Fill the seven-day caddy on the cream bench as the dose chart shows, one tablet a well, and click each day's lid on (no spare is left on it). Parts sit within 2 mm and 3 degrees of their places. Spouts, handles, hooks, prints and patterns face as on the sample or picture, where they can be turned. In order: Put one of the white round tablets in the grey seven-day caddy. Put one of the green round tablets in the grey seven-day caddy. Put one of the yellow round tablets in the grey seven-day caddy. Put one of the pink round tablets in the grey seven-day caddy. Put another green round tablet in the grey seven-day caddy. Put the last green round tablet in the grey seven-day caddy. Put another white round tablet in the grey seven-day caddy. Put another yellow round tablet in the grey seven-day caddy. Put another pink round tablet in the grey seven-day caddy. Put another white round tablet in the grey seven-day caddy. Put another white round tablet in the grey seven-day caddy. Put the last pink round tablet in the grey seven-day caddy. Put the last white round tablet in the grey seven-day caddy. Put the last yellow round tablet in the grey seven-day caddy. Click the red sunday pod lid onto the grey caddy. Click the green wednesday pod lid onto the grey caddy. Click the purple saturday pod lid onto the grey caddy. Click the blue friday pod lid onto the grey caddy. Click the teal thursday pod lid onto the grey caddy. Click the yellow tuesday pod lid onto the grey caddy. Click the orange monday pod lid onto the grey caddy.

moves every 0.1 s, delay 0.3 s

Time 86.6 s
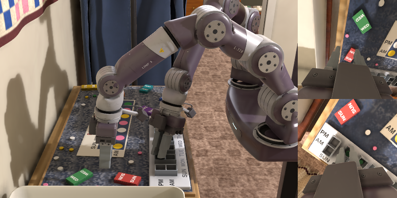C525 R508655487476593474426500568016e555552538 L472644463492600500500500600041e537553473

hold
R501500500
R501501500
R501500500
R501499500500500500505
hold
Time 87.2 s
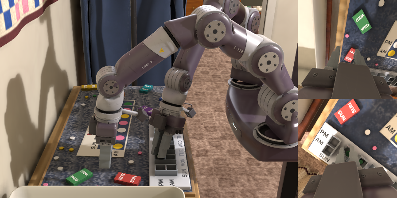C525 R508656487476593474426500568016e555552538 L472644463492600500500500600041e537553473

R501498502 L499498502500500501491
R500490509500502499500 L492495506500500502500
R500483518501503498500 L482493511500500503500
R499481531503505497500 L471494517500501504500
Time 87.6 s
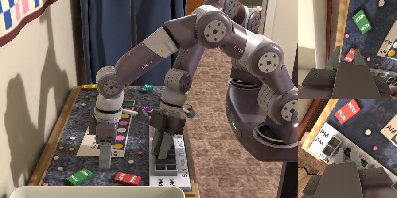C525 R508656487476593474426500568021e555552538 L472644463492600500500500600041e537553473

R497482542504506497520 L462498521500501505500
R496485550504507496500 L456502524500501506500
R496488554504507496500 L455506525500501507500
R496490556504507496500 L455511524501502508500
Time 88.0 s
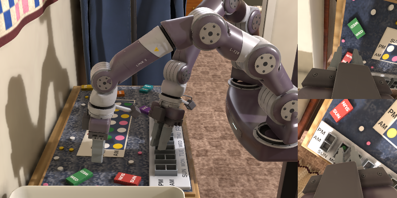C525 R508650494477594476429501571021e557548543 L464642467488599500501500600032e533555475

R497491556505507495500 L457515523501502508500
R497492556505508495500 L464520519500501507500
R496494556504508495500 L473524515500501506500
R497495557504508495500 L484523509501501505500
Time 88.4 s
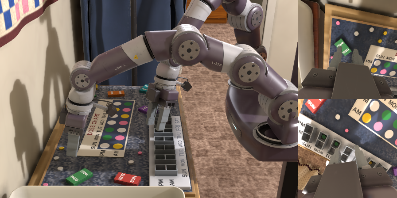C525 R506645513480596482436501577041e559541554 L447644475481598500502500600032e523568479

R497495556504507495500 L493518504501501504500
R497497556505507495500 L498509501
R497498557505508495500
R497499557504508495500
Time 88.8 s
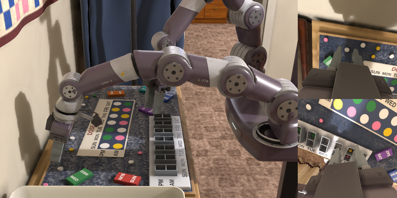C525 R504642539487599490446502584041e559538564 L433655483473596501504500600032e516582482

R497500555503507495500
R497501550503506495500
R498503544503506496500
R499505532503505497500
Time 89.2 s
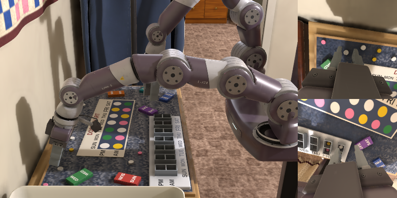C525 R502641563493600495456501590041e558538573 L432657483471596502505499600032e516583482

R499506521503503498500
R500504511
hold
hold
